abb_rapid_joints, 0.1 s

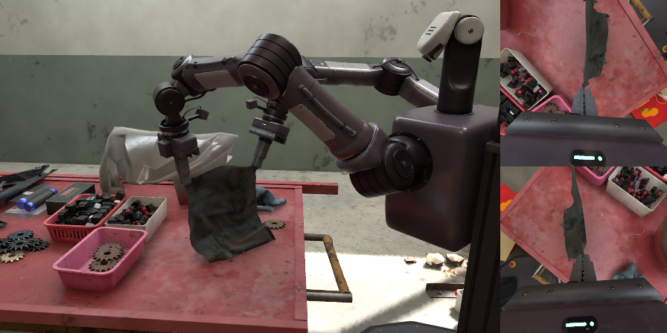R joints 116 -2 -97 69 -64 31 85, 506 178 214, 3 43 -90, 100 -4 1, 2. L joints -26 141 14 82 -67 55 23, 507 412 217, 2 -17 -99, -100 0 -2, 2. Torso joints 364. Camera -409 958 587, 73 -61 -30, -64 -77 0
T_ROB_R: MoveAbsJ [115.9,-1.6,-97.0,69.3,-63.6,31.4,85.1], vmax, fine, tool0;
T_ROB_R: g_MoveTo 1.8;
T_ROB_L: MoveAbsJ [-26.4,140.6,14.2,81.8,-66.9,55.3,22.9], vmax, fine, tool0;
T_ROB_L: g_MoveTo 1.5;
Set_torso [363.9];

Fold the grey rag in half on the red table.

T_ROB_R: MoveAbsJ [113.5,-2.9,-99.6,65.2,-61.2,30.2,82.3], vmax, fine, tool0;
T_ROB_R: g_MoveTo 0.1;
T_ROB_L: MoveAbsJ [-31.8,139.5,17.4,78.8,-63.2,52.5,25.4], vmax, fine, tool0;
T_ROB_L: g_MoveTo 0.0;
